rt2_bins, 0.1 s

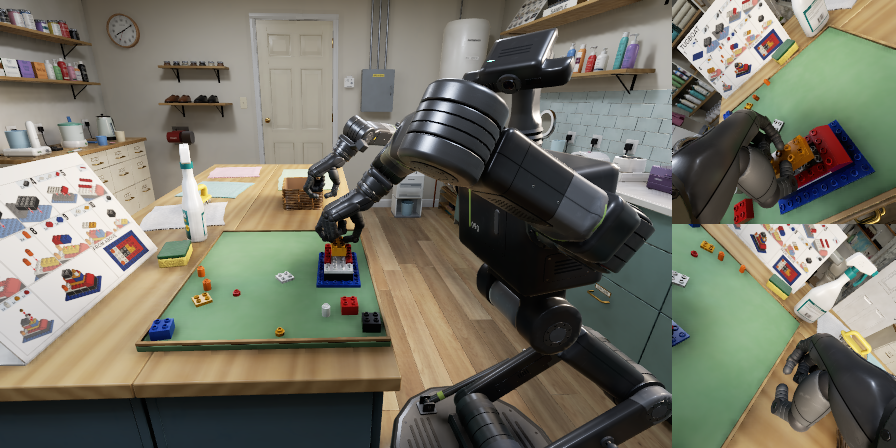R 450 -290 114, 5 1 -100, 99 10 5, 5, tips 17 32 106, 18 62 107, 6 43 74, -10 40 66, -22 39 59. L 429 -39 81, 4 0 -100, -100 8 -4, 8, tips 18 -31 106, 18 -63 108, 6 -45 64, -10 -42 57, -22 -41 52. Base. Camera 513 646 392, -11 -93 -35, -99 11 1

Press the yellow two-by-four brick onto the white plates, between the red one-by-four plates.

0 128 128 128 128 128 128 241 128 128 128 128 128 128 128 128 128 128 128 128 128 128 128 128 128 128 128 128 128 255 128 128 128 128 128 128 128 128 128 128 128 128 128 128 128 128 128 128
